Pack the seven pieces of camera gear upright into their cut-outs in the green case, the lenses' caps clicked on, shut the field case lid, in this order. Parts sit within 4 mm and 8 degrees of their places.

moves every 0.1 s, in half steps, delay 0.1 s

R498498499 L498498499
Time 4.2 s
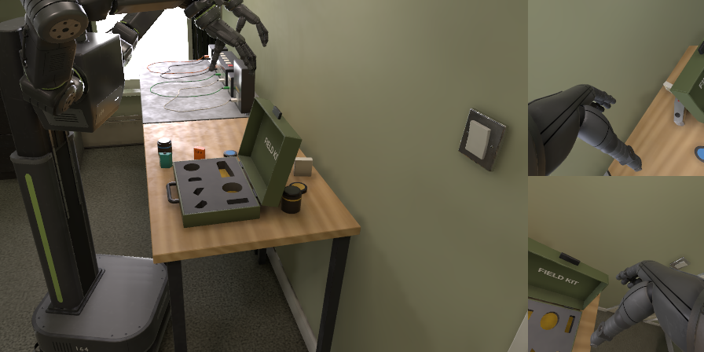C529 R484568509500600500600500493081t513490603i518589604m503590605r489590602l476588586e405530459 L492573606500600500400500507080t513510603i518411604m503410605r489410602l476412586e415541660

L499490497500502500500
L503478495500506500500
L515480488500514500500
R496500499 L529496478500526500500
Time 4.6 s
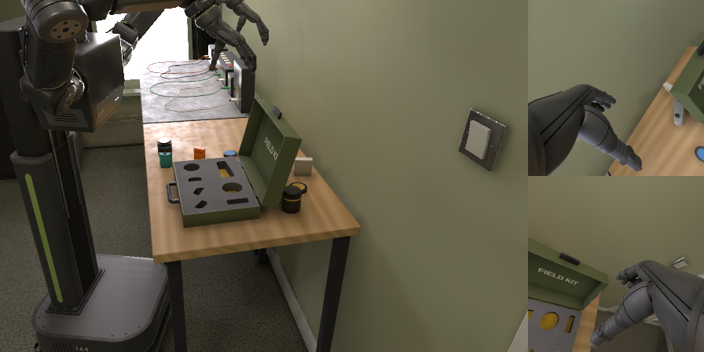C529 R484568509500600500600500493081t513490603i518589604m503590605r489590602l476588586e405530459 L493571605500600500400500509080t513510603i518411604m503410605r489410602l476412586e415540660

L544522469500538500500
L553548463500546500500
L558566459500550500500
L558578459498550499500e559540479
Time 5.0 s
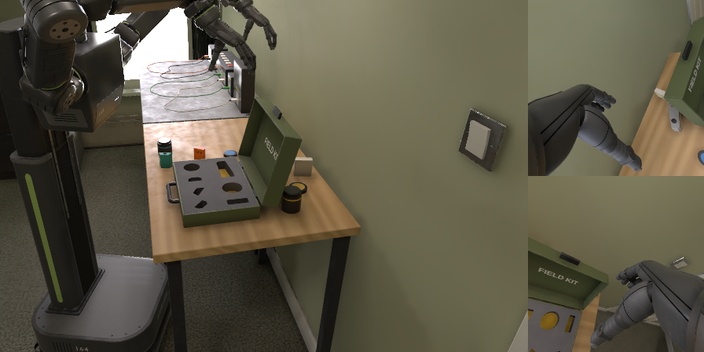C529 R484568509500600500600500493081t513490603i518589604m503590605r489590602l476588586e405530459 L500575600499600500404499529080t513510603i518411604m503410605r489410602l476412586e421542657

L558586459499550497500
L558592459499550497500
L558596459499552497500
L559598458498552499500
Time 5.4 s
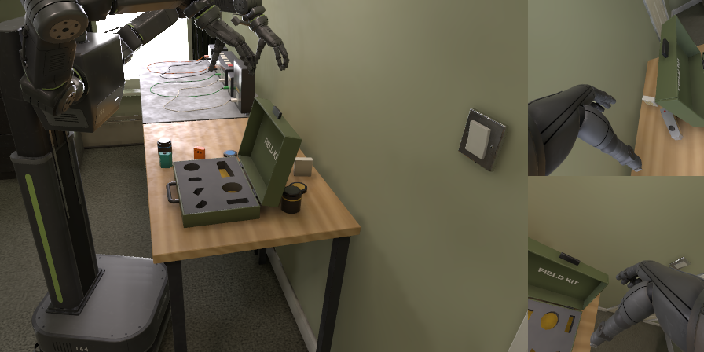C529 R484568509500600500600500493081t513490603i518589604m503590605r489590602l476588586e405531459 L510589594500600500417499555080t513510603i518411604m503410605r489410602l476412586e431549653

L559602458498552499500
L558604459498550499500e572576442
L558606459498550499500e570580431
L558608459498550499500
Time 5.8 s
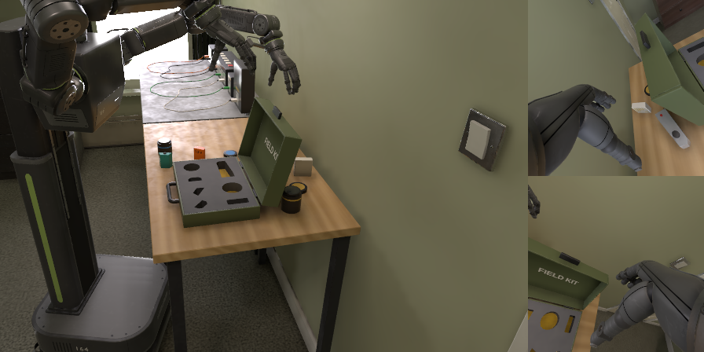C529 R484568509500600500600500493081t513490603i518589604m503590605r489590602l476588586e405530459 L520605587499600500436499577080t513510603i518411604m503410605r489410602l476412586e442561646

L555612460501550498500
L552616460501546498500
L540606469499538497500
L526586479498526499500
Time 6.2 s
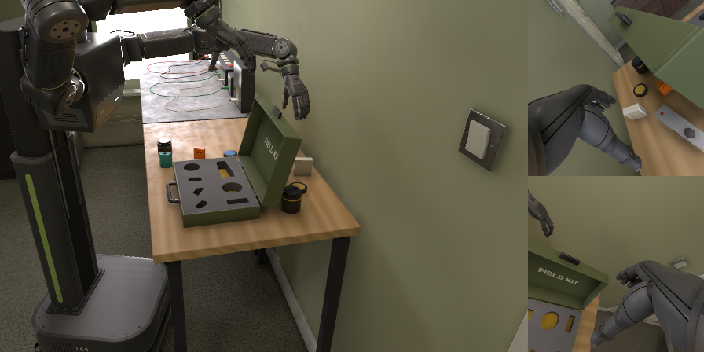C529 R484568509500600500600500493081t513490603i518589604m503590605r489590602l476588586e404530459 L530623580499600500460499592080t513510603i518411604m503410605r489410602l476412586e453576631

L509556489
L501528496
hold
hold
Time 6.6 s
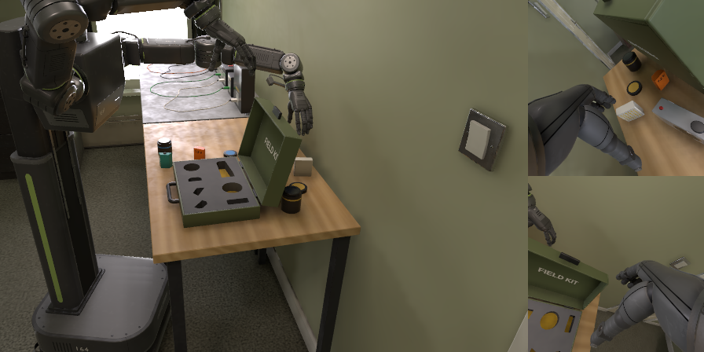C529 R484568509500600500600500493081t513490603i518589604m503590605r489590602l476588586e404530459 L532633578500600500468500595080t513510603i518411604m503410605r489410602l476412586e456585620

hold
hold
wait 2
L494496501
hold
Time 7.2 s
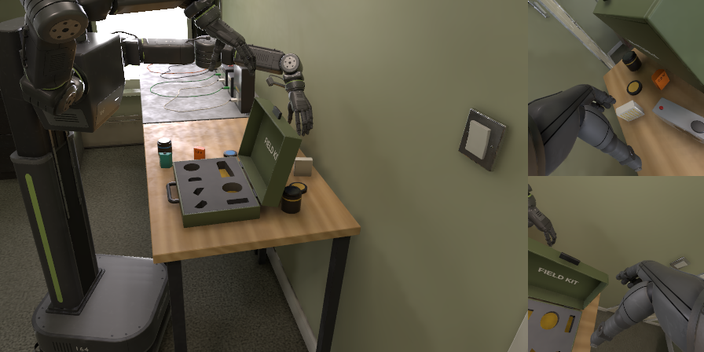C529 R484568509500600500600500493081t513490603i518589604m503590605r489590602l476588586e404530459 L532633578500600500468500595080t513510603i518411604m503410605r489410602l476412586e456585620

L494496501
hold
hold
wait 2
Ri501500500r500491501l500498501
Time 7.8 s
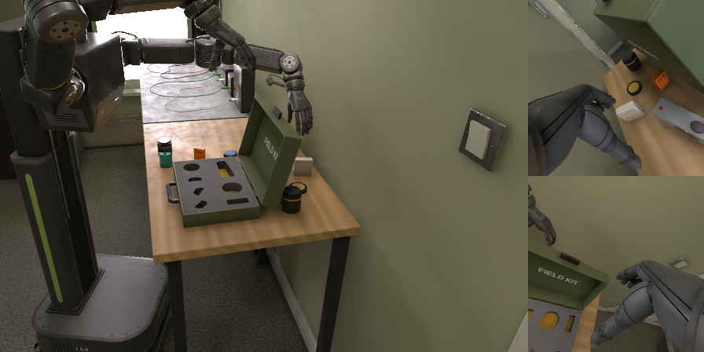C529 R484568509500600500600500493081t513490603i518589604m503590605r489590602l476588586e404530459 L532633578500600500468500595080t513510603i518411604m503410605r489410602l476412586e456585620

Rm501500500r500464495l502480506
Ri502500500m502500500r502447472l505455497
Rr502458456l506449473
Rr502482464l503469461
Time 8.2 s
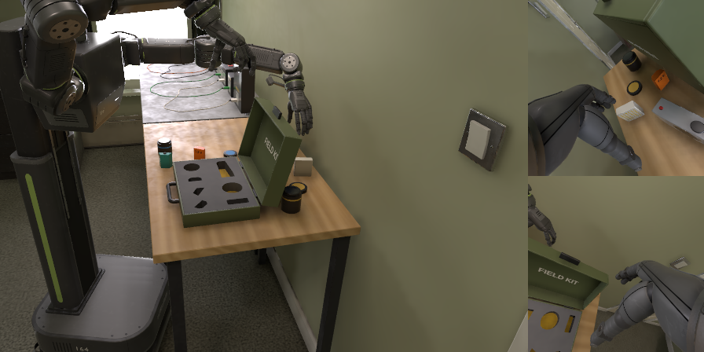C529 R484568509500600500600500493081t513490603i519589604m505590605r490541585l480552588e404530459 L532633578500600500468500595080t513510603i518411604m503410605r489410602l476412586e456585620

Rl502491469
Rl500500489
Ri500499500r500500496l500501496
R497492505500498500500t500506501i500491501m500494500
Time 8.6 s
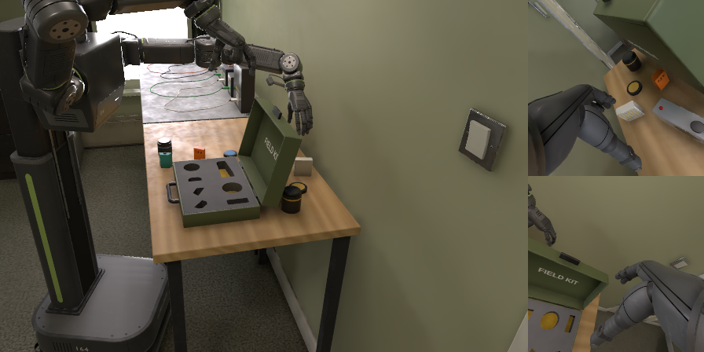C529 R484568509500600500600500493081t513489603i520589604m505590605r491533559l482532552e404530459 L532633578500600500468500595080t513510603i518411604m503410605r489410602l476412586e456585620

R493480510500496500500t500511501i500486501m500488500
R486484524500486500500t500512501i500487500m500488500
R475502546500476500500t500512500i500488500m500488500
R466532566500464500500t500512500i500488500m500488500
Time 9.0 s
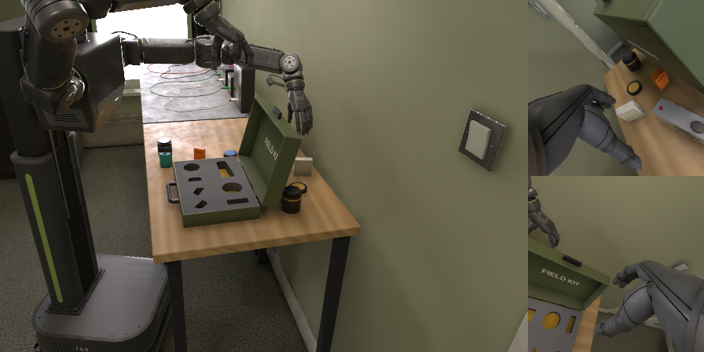C529 R483566511500600500600500497062t513501605i520574605m505577605r491533556l482533550e405530460 L532633578500600500468500595080t513510603i518411604m503410605r489410602l476412586e456585620

R460560579500456500500t500512500i500489500m500488500e517512499
R457580587500450500500t500511500i500495500m500489500
R455594590501450498500t500504500i500497500m500495500
R453602593503450499500t500503500m500497500
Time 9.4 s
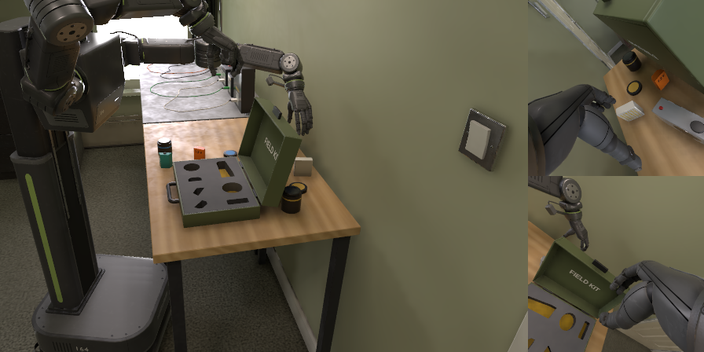C529 R477576524500600499598500521035t513515605i520563605m505563605r491533556l482533550e407531459 L532633578500600500468500595080t513510603i518411604m503410605r489410602l476412586e456585620

R453606593502450501500t500502500i500498500m500498500e548522517
R454608592502448501500t501512498i500493499m500493498r500500498l501500498e553522528
R455610590502450501500t500503500i500498500m500498500r500501500l501500500
R454610587502450501500t500498500i500502500m500502500
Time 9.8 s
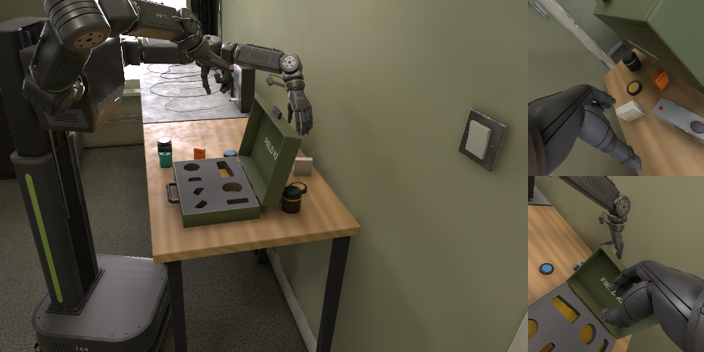C529 R471593539500600499588500548024t513522604i520558605m505558604r492533555l482533549e414535462 L532633578500600500468500595080t513510603i518411604m503410605r489410602l476412586e456585620

R456610586502452501500r500500501
R457610584500452500500e569534555 L496498499
R458608582501454498500t500499500e569538562
R457606580502456501500e570546565
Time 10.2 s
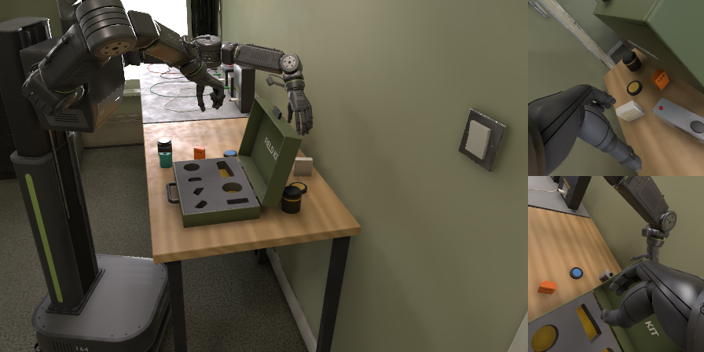C529 R464611553500600499572501570031t513517604i520561605m505561605r492534556l482533550e424539469 L532633578500600500468500595080t513510603i518411604m503410605r489410602l476412586e456585620

R459604576502458501500e568556564
R462604573502460501500e565564565
R464602570503460499500e561570564
R467602565503464499500e556578561
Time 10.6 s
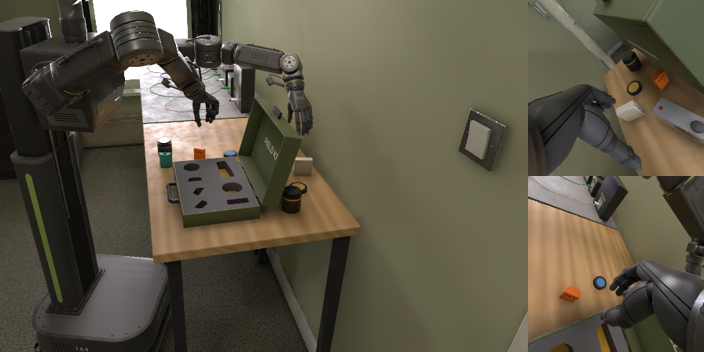C529 R458628566500600499553501585031t513517604i520561605m505561605r492534556l482533550e435547480 L532633578500600500468500595080t513510603i518411604m503410605r489410602l476412586e456585620

R469600558501466498500e554596550
R475590546501474498500e545606530
R482574531500482500500e534604513
R490550515e521578502
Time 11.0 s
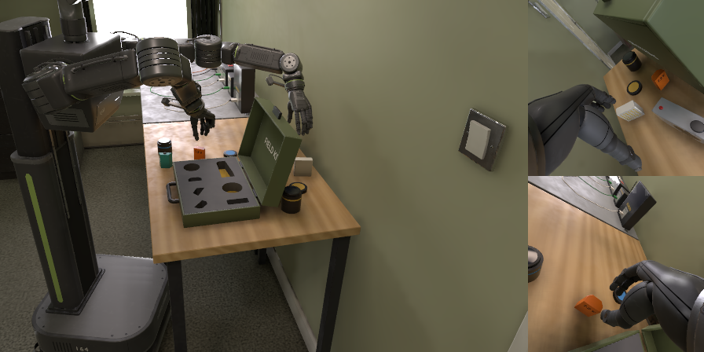C529 R454644575500600499537500593031t513517604i520561605m505561605r492534556l482533550e444561488 L532633578500600500468500595080t513510603i518411604m503410605r489410602l476412586e456585620

R494528506
hold
hold
hold
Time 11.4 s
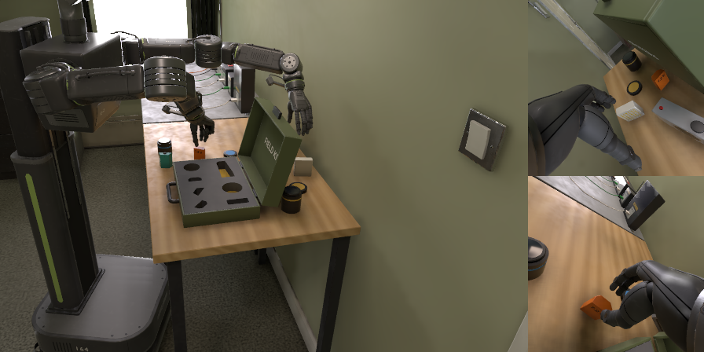C529 R453649577500600500535501594031t513517604i520561605m505561605r492534556l482533550e447571488 L532633578500600500468500595080t513510603i518411604m503410605r489410602l476412586e456585620

hold
hold
R497498498
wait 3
R497512498501500498500
R497526498503498499500t500503500i500498500m500498500
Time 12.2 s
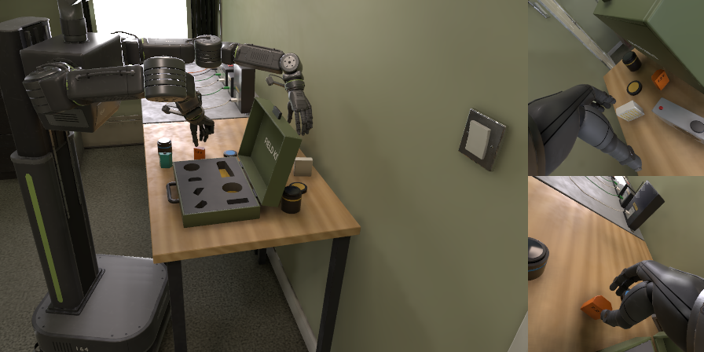C529 R453649577500600500535500594031t513517604i520561605m505561605r492534556l482533550e447571488 L532633578500600500468500595080t513510603i518411604m503410605r489410602l476412586e456585620

R497538498i500499500m500499500
R498540499t500507499i500497500m500497500r500500498l500500499
R497530501t500499500i500499500m500499500r500500499
Rt500504499i500497499m500498499
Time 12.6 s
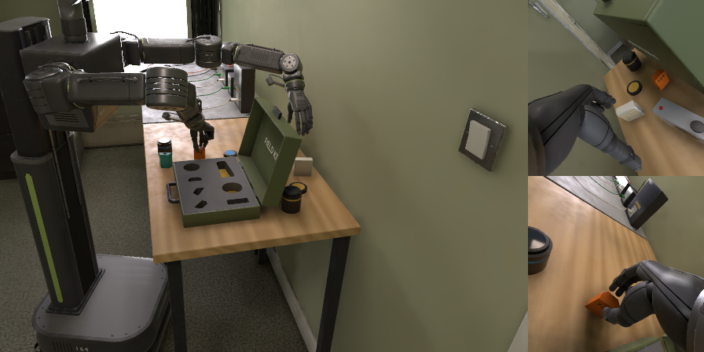C529 R453655577500600501534499594025t513522604i520559605m505559605r492534555l482533550e447576488 L532633578500600500468500595080t513510603i518411604m503410605r489410602l476412586e456585620

Rt500499500i500499500m500499500r500500501
Rt500503500i500499500m500499500
Rt500499501l500500501
Rt500502501i500496501m500496501
Rt500503500i500496500
Rt500505500i500495500m500495500
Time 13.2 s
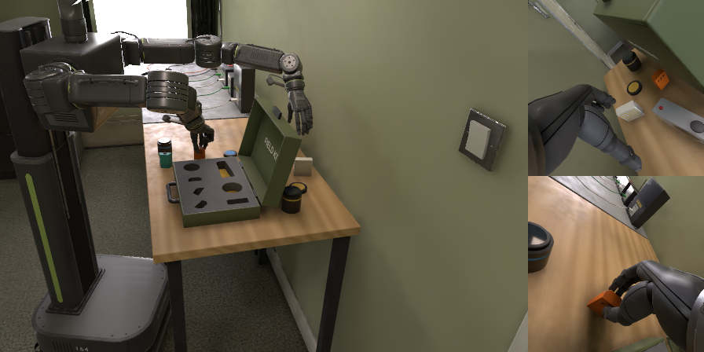C529 R453656577500600501534499594022t513522605i520557605m505557605r492534556l482533550e448578488 L532633578500600500468500595080t513510603i518411604m503410605r489410602l476412586e456585620

Rt500501500i500494500m500494500
Rt500501500i500499500m500499500
Rt500508498i499497499m500497499r500500499l500500499
Rt501515495i499496498m500496497r500500497l500500498
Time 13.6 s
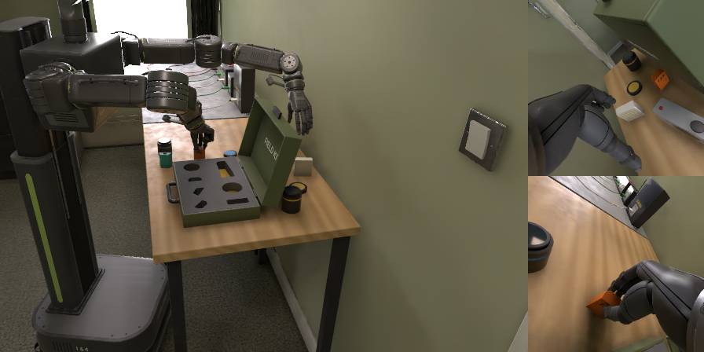C529 R453656577500600501534499594018t513523605i520553606m505553606r492534556l482533550e448578488 L532633578500600500468500595080t513510603i518411604m503410605r489410602l476412586e456585620

Rt501517495i499494498m500494497l501500498
Rt501515495i499493497r500500497l501500498
Ri499491498m499491497l501500498
Rr500500498
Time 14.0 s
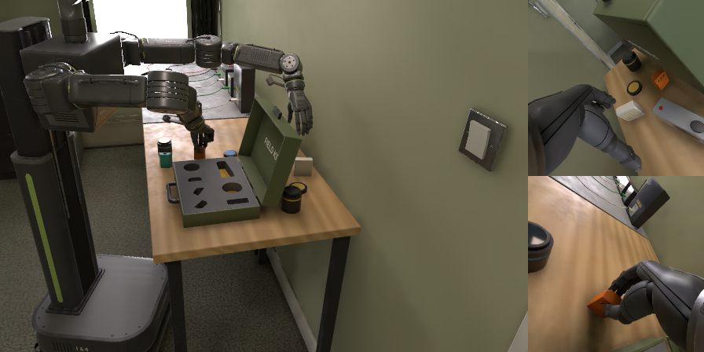C529 R453656577500600501534499594015t513526604i520554605m506554605r492534553l482533548e448578488 L532633578500600500468500595080t513510603i518411604m503410605r489410602l476412586e456585620

Ri499492498r500500498l500500498
hold
Rt502516495r500500498l500500498
hold
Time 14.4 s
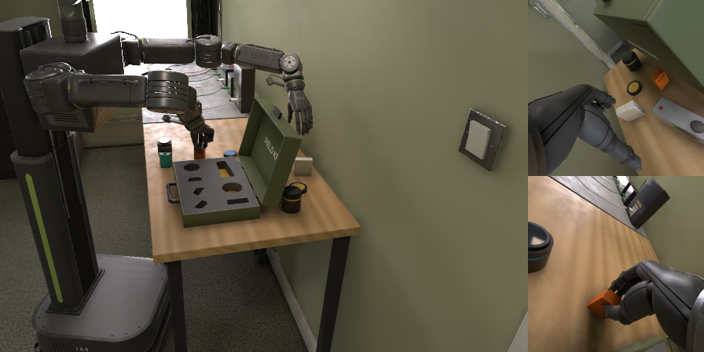C529 R453656577500600501534499594015t513525604i520553606m505553606r492533550l482533546e448578488 L532633578500600500468500595080t513510603i518411604m503410605r489410602l476412586e456585620

R497490498
R498472496m500493497r500501498l500501499
R499448483500494500500
R500426460498486499500
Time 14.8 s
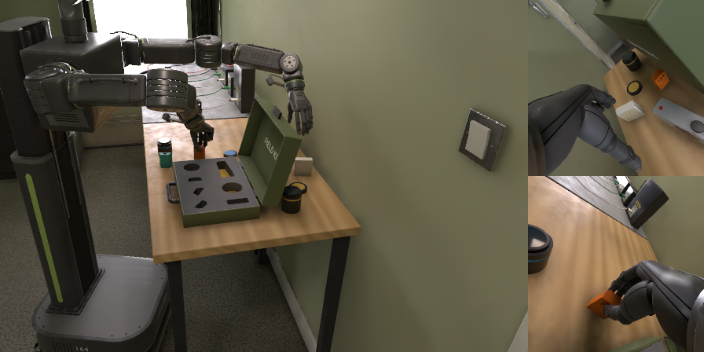C529 R453654576500600501534499594015t513525604i520553606m505553606r492534548l482534544e447577488 L532633578500600500468500595080t513510603i518411604m503410605r489410602l476412586e456585620

R501420426498474499500
R504426395498464499500r500501499l500501499e450414412
R508440376500456500500e446476375
R507454366500452500500
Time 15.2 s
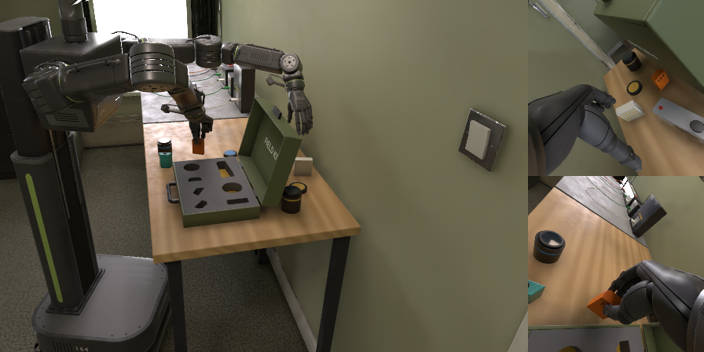C529 R454642564501600500520500598015t513525604i520553606m505553606r492535547l482535543e442562480 L532633578500600500468500595080t513510603i518411604m503410605r489410602l476412586e456585620

R506470363502450501500
R504482364501450503500r499501500
R503496372499452502500e441566401
R504510385499456502500e451554429
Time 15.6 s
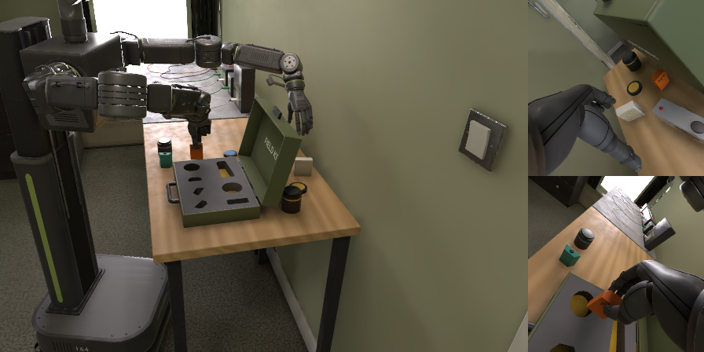C529 R455637540501600501489500599015t513525604i520553606m505553606r491536547l482535543e429572453 L532633578500600500468500595080t513510603i518411604m503410605r489410602l476412586e456585620

R502524410499466502500e466540456
R502536442499478502500
R498536470
R498524489
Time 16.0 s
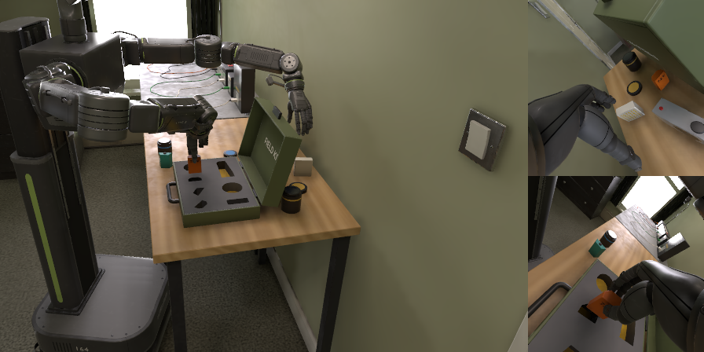C529 R456641528500600501475499597015t513525604i520553606m505553606r491536547l482535543e425577447 L532633578500600500468500595080t513510603i518411604m503410605r489410602l476412586e456585620

hold
hold
hold
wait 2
R499498502
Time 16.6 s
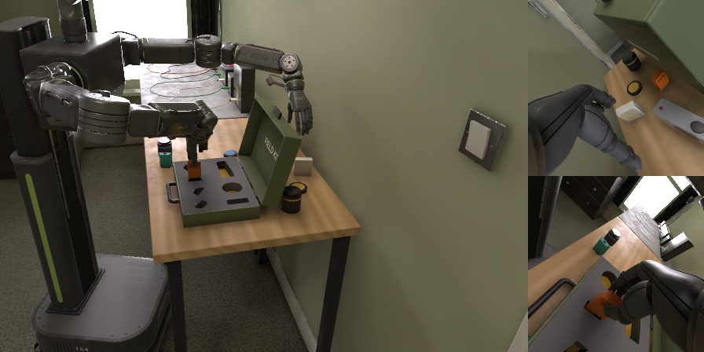C529 R455643527500600500474500596015t513525604i520553606m505553606r491536547l482535543e425578447 L532633578500600500468500595080t513510603i518411604m503410605r489410602l476412586e456585620

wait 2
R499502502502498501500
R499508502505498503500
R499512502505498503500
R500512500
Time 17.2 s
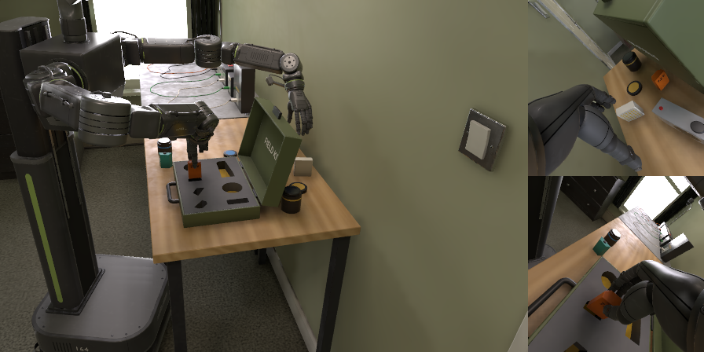C529 R456644528499600502473498596015t513525604i520553606m505553606r491536547l482535543e425579447 L532633578500600500468500595080t513510603i518411604m503410605r489410602l476412586e456585620

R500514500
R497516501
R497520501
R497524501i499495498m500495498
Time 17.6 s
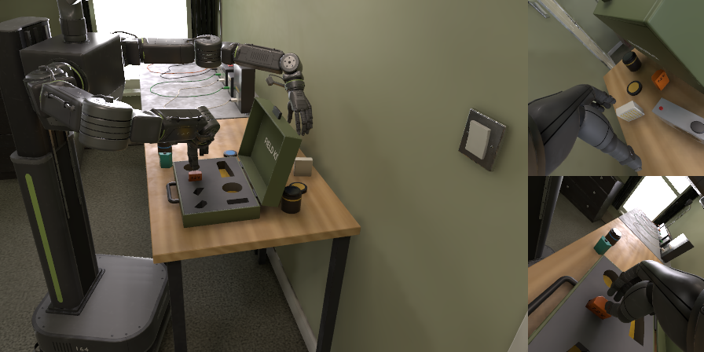C529 R456647528498600503473497596000t514538601i519547604m505547603r491536547l482535543e425582447 L532633578500600500468500595080t513510603i518411604m503410605r489410602l476412586e456585620

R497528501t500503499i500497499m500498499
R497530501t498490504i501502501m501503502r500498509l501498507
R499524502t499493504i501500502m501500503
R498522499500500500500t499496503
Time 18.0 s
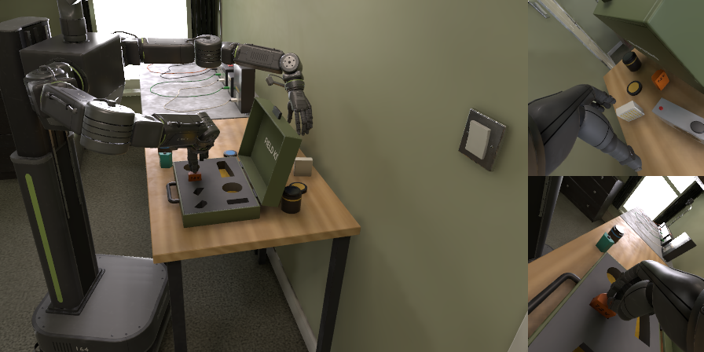C529 R456650528499600503473497596000t513536602i519546603m505546603r491534552l482534547e426583447 L532633578500600500468500595080t513510603i518411604m503410605r489410602l476412586e456585620

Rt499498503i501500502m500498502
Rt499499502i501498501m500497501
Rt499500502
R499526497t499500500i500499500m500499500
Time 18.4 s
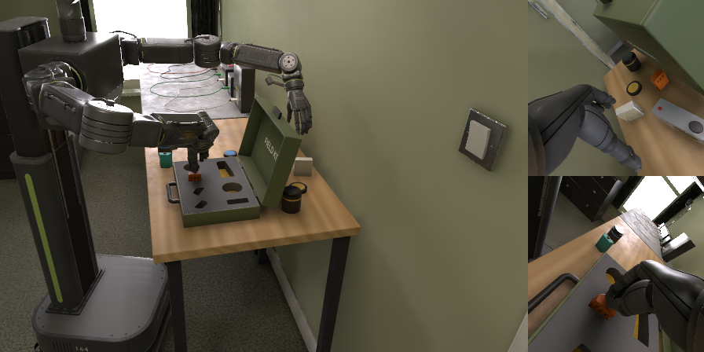C529 R456650528499600503473497596000t514536604i520543605m505543605r491534556l482533550e426584447 L532633578500600500468500595080t513510603i518411604m503410605r489410602l476412586e456585620

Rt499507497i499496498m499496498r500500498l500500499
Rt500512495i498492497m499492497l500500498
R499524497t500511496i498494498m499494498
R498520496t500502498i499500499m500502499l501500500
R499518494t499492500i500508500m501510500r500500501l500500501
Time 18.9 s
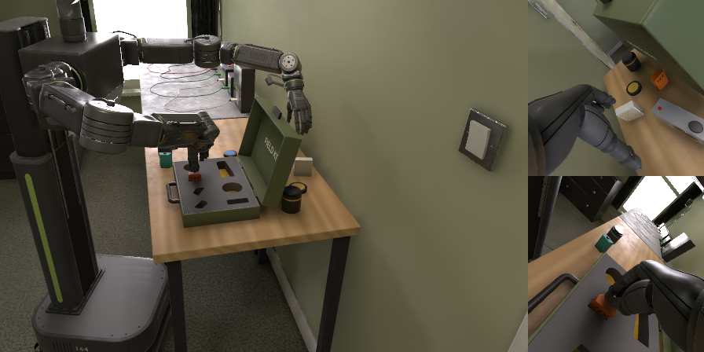C529 R456650528498600503473496596000t513538604i520542605m505541605r491534554l482533548e426584447 L532633578500600500468500595080t513510603i518411604m503410605r489410602l476412586e456585620

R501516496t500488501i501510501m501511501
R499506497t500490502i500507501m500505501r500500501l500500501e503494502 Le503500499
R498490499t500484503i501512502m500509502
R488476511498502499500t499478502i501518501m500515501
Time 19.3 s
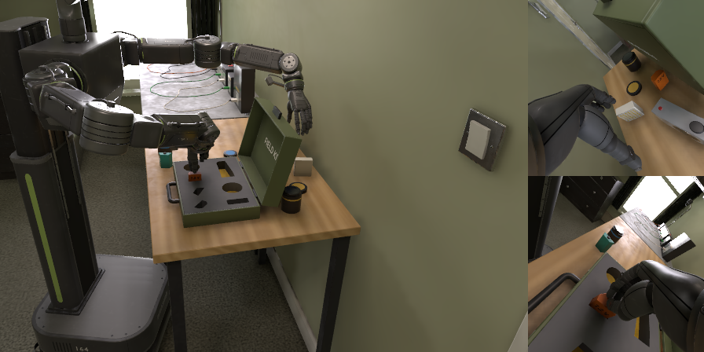C529 R456650528498600503473496596001t514534602i520547604m505549604r491534555l482533549e426584447 L532633578500600500468500595080t513510603i518411604m503410605r489410602l476412586e456585620

R472464527498506499500t499477501i499515500m500515500
R451462552498510499500t499492500i499505500m500505500
R432470575498514499500t500502500i500498500m500499500e522458529
R420484593498518499500t500506500e536450548
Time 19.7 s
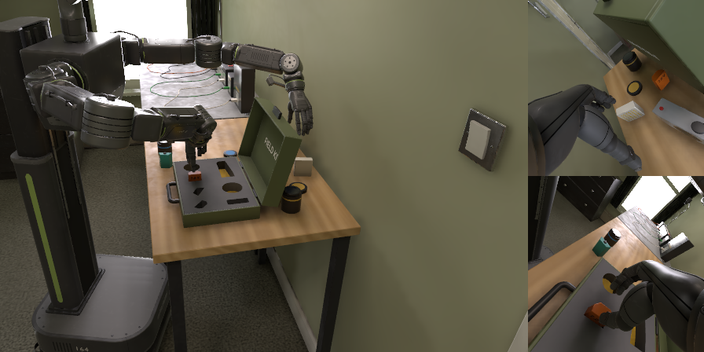C529 R452645533499600502476498597037t512513604i520563605m505563605r491534555l482533550e427578449 L532633578500600500468500595080t513510603i518411604m503410605r489410602l476412586e456585620

R415494600498520499500i500498500e548440570
R414502601498520499500m500499500e554430593
R415508597499520502500e556436608
R416518591499518502500e554472607
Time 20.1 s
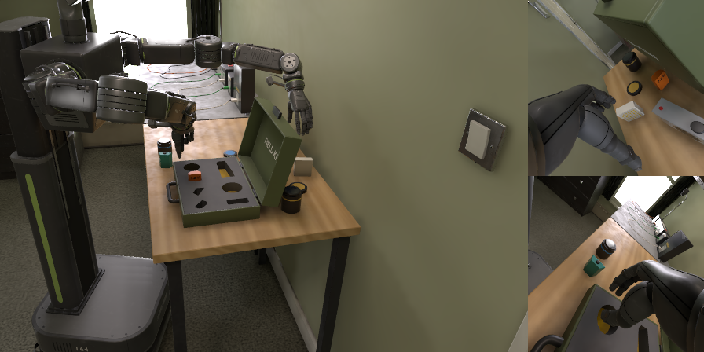C529 R440644547500600500486500599030t513518604i520560605m505561605r491534555l482533550e433570458 L532633578500600500468500595080t513510603i518411604m503410605r489410602l476412586e456585620

R423528581499516502500
R438536565500512500500
R460538543503510499500
R480532523
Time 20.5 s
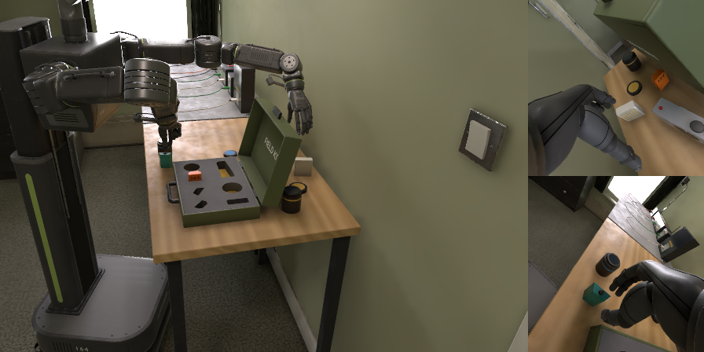C529 R428648561499600499495501600029t513518604i520560605m505560605r491534555l482533550e442570473 L532633578500600500468500595080t513510603i518411604m503410605r489410602l476412586e456585620

hold
hold
hold
hold
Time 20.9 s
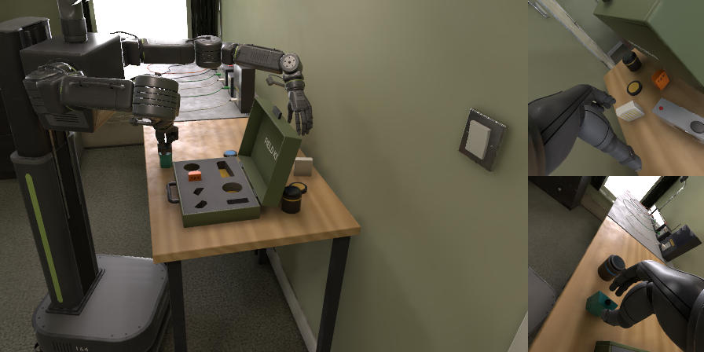C529 R426652564500600500498500600029t513518604i520560605m505560605r491534555l482533550e444577475 L532633578500600500468500595080t513510603i518411604m503410605r489410602l476412586e456585620

R498510499
R497520498t500502500i500498500m500498500
R497528498i500499500m500499500
R497528498t500507499i500497499m500497499r500500499l500500499
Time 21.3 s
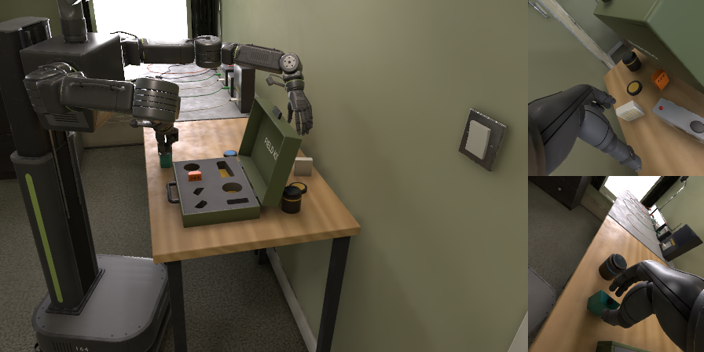C529 R426654564500600500498500600027t513519604i520559605m505559605r491534555l482533550e444580475 L532633578500600500468500595080t513510603i518411604m503410605r489410602l476412586e456585620

R498520499t500501500i500499500m501500500r500500501l500500501
Rt500504499i500498500m500498500r501500500l501500500
Rt500499501i500500501r500500501l500500501
Rt500502500i500499500r500500499
